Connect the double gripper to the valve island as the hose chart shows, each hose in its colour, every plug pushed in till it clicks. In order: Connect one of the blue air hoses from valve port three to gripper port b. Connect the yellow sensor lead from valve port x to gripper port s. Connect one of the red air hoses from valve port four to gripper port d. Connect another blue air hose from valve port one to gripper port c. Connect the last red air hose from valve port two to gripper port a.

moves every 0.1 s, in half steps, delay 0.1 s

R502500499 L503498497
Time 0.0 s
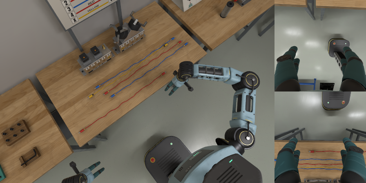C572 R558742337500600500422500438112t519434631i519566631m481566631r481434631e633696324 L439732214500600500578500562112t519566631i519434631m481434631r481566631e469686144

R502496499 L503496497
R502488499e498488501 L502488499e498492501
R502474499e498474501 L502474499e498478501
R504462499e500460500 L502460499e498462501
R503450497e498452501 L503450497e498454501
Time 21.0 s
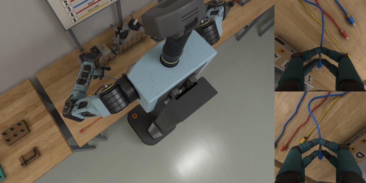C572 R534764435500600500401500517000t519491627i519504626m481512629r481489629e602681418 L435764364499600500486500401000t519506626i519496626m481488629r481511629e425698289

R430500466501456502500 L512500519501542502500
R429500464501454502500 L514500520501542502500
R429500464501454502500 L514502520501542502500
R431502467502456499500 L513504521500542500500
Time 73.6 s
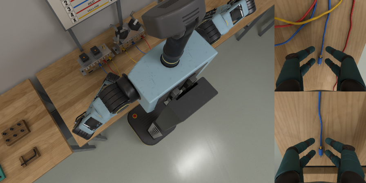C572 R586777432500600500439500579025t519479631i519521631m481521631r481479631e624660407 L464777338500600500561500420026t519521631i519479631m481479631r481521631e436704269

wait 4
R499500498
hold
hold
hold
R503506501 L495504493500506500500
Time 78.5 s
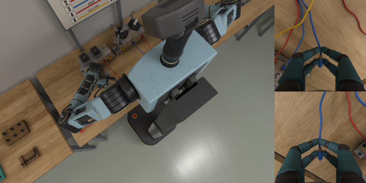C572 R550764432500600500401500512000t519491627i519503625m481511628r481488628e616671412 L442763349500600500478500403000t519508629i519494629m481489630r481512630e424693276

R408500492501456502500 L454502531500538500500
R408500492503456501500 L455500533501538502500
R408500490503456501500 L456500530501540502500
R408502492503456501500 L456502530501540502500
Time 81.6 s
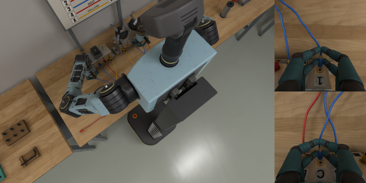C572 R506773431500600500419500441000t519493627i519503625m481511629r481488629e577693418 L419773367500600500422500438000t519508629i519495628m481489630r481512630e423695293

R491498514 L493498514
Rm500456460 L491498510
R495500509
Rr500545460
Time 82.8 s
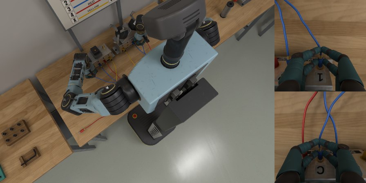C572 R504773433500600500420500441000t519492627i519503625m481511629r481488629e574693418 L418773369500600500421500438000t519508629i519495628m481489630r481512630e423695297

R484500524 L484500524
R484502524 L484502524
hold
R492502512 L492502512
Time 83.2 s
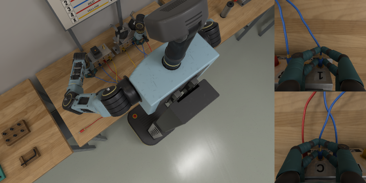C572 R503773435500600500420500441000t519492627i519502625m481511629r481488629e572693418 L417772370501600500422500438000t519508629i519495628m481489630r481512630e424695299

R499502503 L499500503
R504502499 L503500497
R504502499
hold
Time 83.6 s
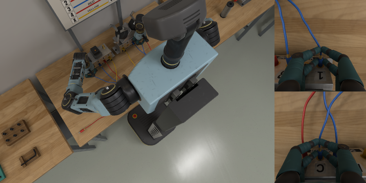C572 R503773434500600501419500441000t519492627i519502625m481511629r481488629e573693418 L417773370500600500422500438000t519508629i519495628m481489630r481512630e424695298

hold
Rr500545461 L500500500t499469477r500453457
R501502502t500520488i500473479m500463472r500538472 Lt499476484i500534472m500540469r500460469
Rt500504498i500494497m500485492r500517492 Lt499494496i500511493m500517491r500482491
Rt500490503i500515505m500506501r500495501 L500500500t499510501i500489502m500494500r500504500
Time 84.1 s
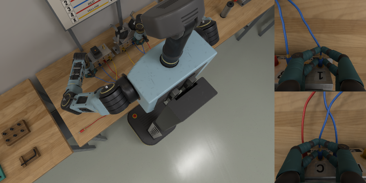C572 R503773434500600501419500441000t519492627i519503625m481511629r481488629e574693418 L417773370500600500422500438000t519508629i519494628m481489630r481512630e423695297

Rt500486504i500519506m500510502r500491502 Lt499513502i500484503m500490501r500509501
R502500499i500521505m500510502r500490502 Lt499514503i500483503m500490501r500509501
R505492496500504500500t500493502i500514503m500508502 L503492497500498500500t500507502i500489502m500492501r500508501e493492499
R510480492500508500500t500499501i500504501m500503501r500497501 L504480490500494500500t500501500i500497500m500497500r500503500
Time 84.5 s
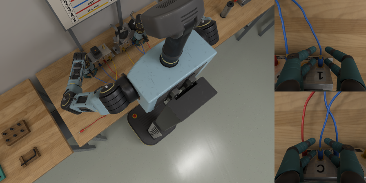C572 R503773435500600500419500441024t519480631i519520631m481520631r481480631e574693418 L417773370500600500422500438025t518521631i519480631m481480631r481520631e423695297

R517466483500514500500i500499500m500499500r500500501e521486509 L506466476500486500500
R522458474500522500500m500499500r500501500 L506458461500478500500m500501500r500499500
R528460463500530500500i500498500m500499500 L505460442500470500500
R532466451497536499500 L501466428500464500500
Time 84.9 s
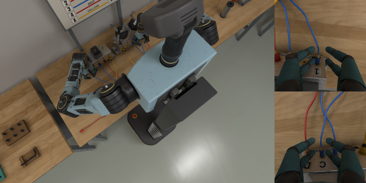C572 R506767432500600501414500449026t519480631i519522631m481521631r481479631e578691419 L417767366500600500428500431026t518521631i519479631m481479631r481521631e421692293

R534474439497542499500 L500476414499458498500
R535484432497546499500 L499484406499456498500
R536492429500546500500 L497494402499454498500
R536500429500546500500 L497500400497454499500
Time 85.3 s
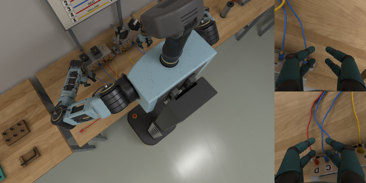C572 R512763421500600500404500473025t519480631i519521631m481521631r481479631e586691418 L417763351500600501448501415026t518521631i519479631m481479631r481521631e419687279

R536506429500546500500 L497506400497454499500
R538512429497546499500 L497510400499454498500
R537514427497546499500 L498512399499454498500
R537514427500546500500 L498514399500454500500
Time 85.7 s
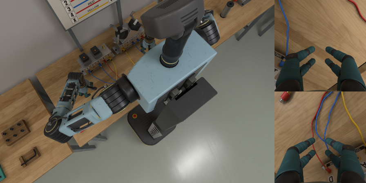C572 R518764409500600500400500502025t519480631i519521631m481521631r481479631e592693415 L416764333500600501474501403025t518521631i519479631m481479631r481521631e419678265

R537512427500548500500 L498514399498454501500
R538514429500548500500 L497514400500454500500
R538514429500546500500 L498512399499456498500
R538514429500546500500 L498512397499456498500
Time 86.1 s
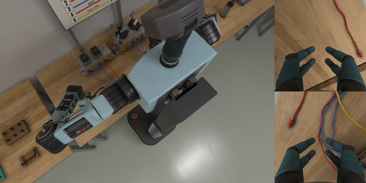C572 R525767396500600500405500531025t519480631i519521631m481521631r481479631e597695411 L416767315500600501503501400025t518521631i519479631m481479631r481521631e420665256

R537514427500546500500e523510476 L498512399499454498500
R538514429498546501500 L498514399500454500500
R536516429498546501500 L497516402498456501500
R535520432500544500500 L497520406498458501500
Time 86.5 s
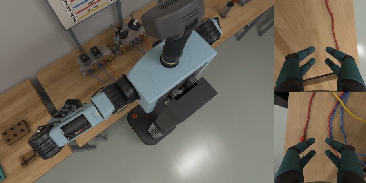C572 R531769383500600500418500557025t519480631i519521631m481521631r481479631e602697406 L415770297500600501531501405025t518521631i519479631m481479631r481521631e421653253

R531528438500540500500 L498526415500460500500
R530532445500536500500 L499530423500464500500
R524530458500528500500 L500530440500472500500
R518526469500522500500 L502524456498480501500
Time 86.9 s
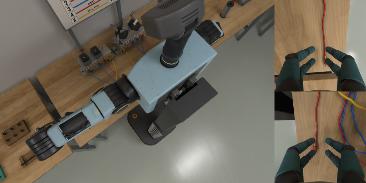C572 R537774372500600500434500575025t519480631i519521631m481521631r481479631e605700400 L415774282500600501553500415025t518521631i519479631m481479631r481521631e421649252

R511518480 L501516476498488501500
R507510491500506500500 L502508488
L500502496500498500500
hold
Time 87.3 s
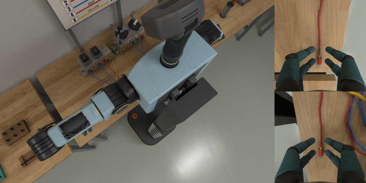C572 R538777369501600500440500580025t519480631i519521631m481521631r481479631e606702397 L414777278500600500559500419025t518521631i519479631m481479631r481521631e422651252

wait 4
L503498501
L505498502
R503500501
hold
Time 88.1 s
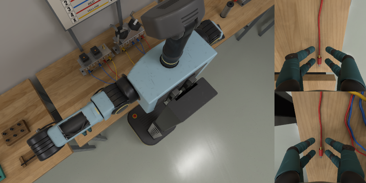C572 R538777369501600500440500580025t519480631i519521631m481521631r481479631e606702397 L415777278500600500559500419025t518521631i519479631m481479631r481521631e422651252

hold
hold
R507508506 L494508496
R513520512498502501500 L486518493
R517532515 L481532490
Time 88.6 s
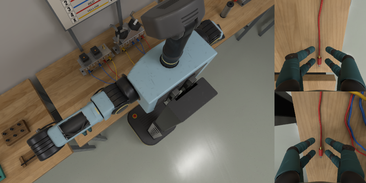C572 R539778369501600500440500580025t519480631i519521631m481521631r481479631e606702397 L414778277500600500559500419025t518521631i519479631m481479631r481521631e422651252

R517538515500504500500 L481538490
R513534512 L489532494
R509524505 L497522497
L499510498
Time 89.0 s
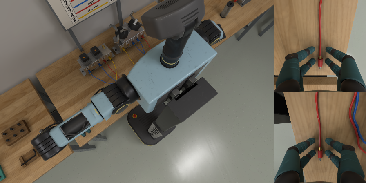C572 R541784372501600500442500581025t519480631i519521631m481521631r481479631e607701397 L411784276501600500559500419025t518521631i519479631m481479631r481521631e422657252

hold
R503510501500500500500t500505500i500495500m500490500r500510500 Lt500490500i500510500m500510500r500490500
Ri500490500 Lt500487495i500521492m500521492r500479492
Ri500495500r500505500 Lt500473486i500540476m500540476r500460476
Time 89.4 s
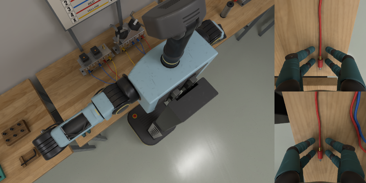C572 R541784372500600500442500581024t519480631i519520631m481521631r481480631e607701397 L411784276500600500559500419023t518520631i519480631m481480631r481520631e422658252

Rt500505500i500495500m500494500r500505500 Lt500466476i500546458m500548458r500453458
R506510498t500505500i500496500m500493499 Lt500471480i500539465m500545460r500455460
Rt500505500 Lt500472481
Li500537467
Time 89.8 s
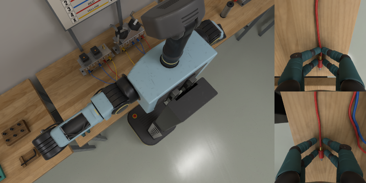C572 R541784373500600501442499581011t519486631i519513631m481518632r481488631e607701397 L411785276500600500559500420000t518509627i519495626m481488629r481512629e422658252

R506510498t500501500m500498499
Rt500513494i500480490m500477490r500520490
Rt500523487i500466477m500463478r500535477 Lm500544461
Rt500523486i500466475m500461476r500536475
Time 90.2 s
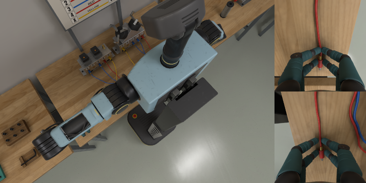C572 R541784372500600501442499581006t519489631i519511631m481518631r481489631e608701397 L411785276500600500559500420000t518509627i519495626m481488629r481512629e422658252

Rt499518490i500473483m500469483r500529482
Rt499516491i500476485m500472485r500527484
Rt499517491i500474484m500470484r500528483
hold
Rt499518490i500473483m500469483r500529482
Rt499519490i500472482m500468482r500530481
R503502501498498501500t499528481i500460466m500456467r500542465 L503498503500502500500
R499494503498494501500t499532476i500456457m500452458r500546456 L505490507500506500500
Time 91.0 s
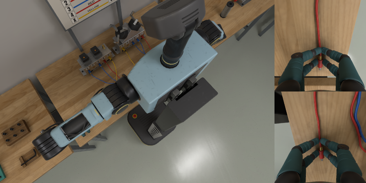C572 R541784372500600500442500581000t519491630i519507630m481515630r481491630e607701397 L411785276500600500559500419000t518508627i519497626m481488629r481512629e422658252

R494476507500486500500t499532475m500452457r500546455 L507472517500514500500
R488458513500476500500i500457457 L509454527500522500500
R478444522500468500500 L511442543500532500500
R471438529500462500500 L515438559500538500500
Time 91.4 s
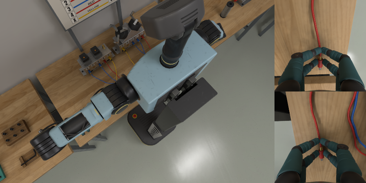C572 R540781373500600500436500577000t519492629i519506629m481514630r481491630e607700398 L411781278500600500553500415000t518508627i519497625m481488629r481512629e421655252

R462438535500458500500 L516438573500542500500
R455440539500454500500 L518440583500546500500
R451448543500454500500e462492539 L519448591499546498500
R450456546500454500500 L522458597501546497500
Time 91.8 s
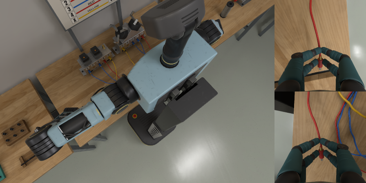C572 R533770379500600500419500558000t519492629i519506629m481514630r481491630e604698404 L413770290499600500530500405000t518508627i519497625m481488629r481512629e421649252

R445470550500454500500 L523472605502546499500
R442482554500454500500 L523482611501548502500
R440494554500454500500 L525492615501548502500i500534468
R438498555502454499500 L526498619500546500500
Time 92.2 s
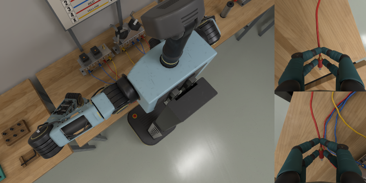C572 R523764388500600500405500532000t519492629i519505629m481514630r481491630e595697410 L417764309500600500501500400000t518508627i519497625m481488629r481512629e420656254

R438500555503454501500 L526500619500546500500e497608551
R439500557501454502500 L526500619501546502500
R439502557501454502500t500530477i500461460 L526500619503546501500
R439502557501454502500i500461460 L529500620503546501500
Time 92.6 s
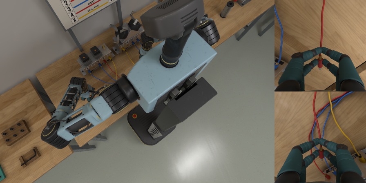C572 R512764398501600501400501504000t519493629i519503628m481514630r481491630e586697413 L421764330500600500472499404000t518508627i519498625m481488629r481512629e420675262

R438502555501454502500 L528502618503546501500
R438502555501454502500 L527504616501548502500
R443510551501454502500 L527510610501546502500
R449520544503454501500 L528518601501546502500
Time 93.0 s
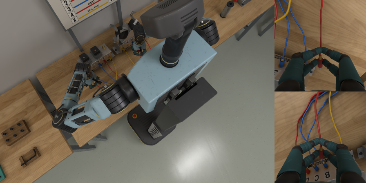C572 R500764408500600500403500475000t519493629i519503628m481514630r481491630e575696416 L425765351500600500446500416000t518508627i519498625m481488629r481512629e421689278

R458528536503458501500 L525528583503542501500
R468534528503466501500 L519534563503534501500
R478532520501476502500 L511532543503524501500
R484524515501486502500 L504526526503514501500
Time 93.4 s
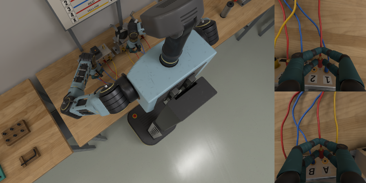C572 R491769415500600501413500451000t519493629i519503628m481514630r481491630e566696416 L429769368500600500426500433000t518508627i519498625m481488629r481512629e424696293

R493514509 L500516515
R497506503
R500502500
hold
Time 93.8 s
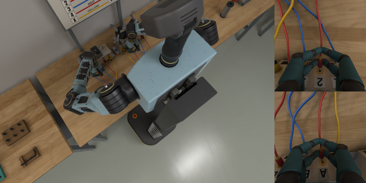C572 R489773418500600501416500445000t519493629i519503628m481514630r481491630e563697415 L429773372500600501422500438000t518508627i519498625m481488629r481512629e426698297

hold
hold
hold
hold
R501498497 L501500497
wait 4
R499498503503496501500 L499498503498502501500
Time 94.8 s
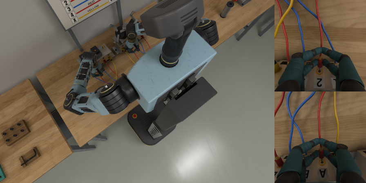C572 R489773417499600501416500446000t519493629i519503628m481514630r481491630e563697415 L429773372499600501422500438000t518508627i519498625m481488629r481512629e426698297

R496498506503494503500 L496498506
R496500510503494503500 L493498509
R494500511 L492498512500502500500
R493500514 L492498512
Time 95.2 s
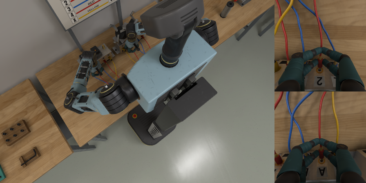C572 R488773419498600502418500443000t519493629i519503628m481514630r481491630e563696415 L428773373499600501421500438000t518508627i519498625m481488629r481512629e426698298

R491498514 L493498514
L493498509
hold
R494500507
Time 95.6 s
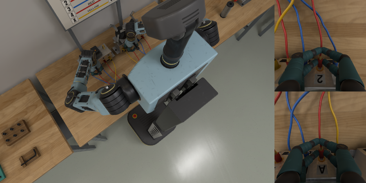C572 R487772420498600503418500443000t519493629i519503628m481514630r481491630e561696415 L427773374500600500421500439000t518508627i519498625m481488629r481511629e426698301

hold
hold
hold
R496500506 L496500506
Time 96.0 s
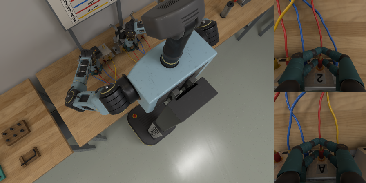C572 R487773421498600502418500443000t519493629i519503628m481514630r481491630e561696415 L426773375500600500421500439000t518508627i519498625m481488629r481512629e426698301

R493502509 L493500509
R489502515 L489500515
R485500521 L487500520
R483500522 L485500521
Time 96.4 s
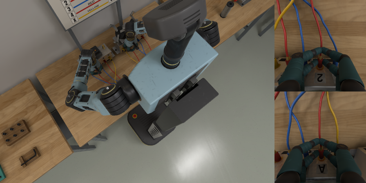C572 R486773421498600502418500443000t519493629i519503628m481514630r481491630e560696415 L426773375500600500421500439000t518508627i519498625m481488629r481512629e426698302

R484502524 L483500522
R483502522
R489502515 L486500519
R496500506 L498500505
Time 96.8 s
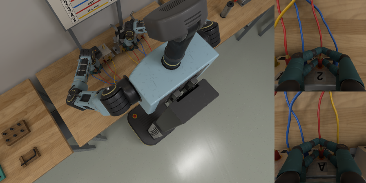C572 R485773422498600502418500443000t519493629i519503628m481514630r481491630e558696414 L425773376500600500421500439000t518508627i519498625m481488629r481511629e427698304

R501500497 L503500497
R503500497 L503500497
L503500497
hold
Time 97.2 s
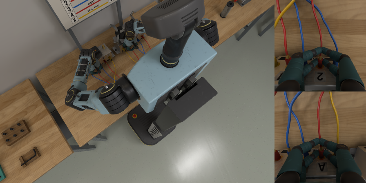C572 R486773422498600503418500443000t519493629i519503628m481514630r481491630e560696415 L426773376499600500421500439000t518508627i519498625m481488629r481511629e426698302

hold
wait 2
R500500500t500527480i500464466m500455463r500543461 L502500499t501476484i500531473m500542466r500458466
Rt500513492i500481486m500471483r500526482 L500500500t500489495i500515491m500526485r500474485
Rt500494501i500507501m500496498r500500498 Lt500506502i500491503m500501499r500499499
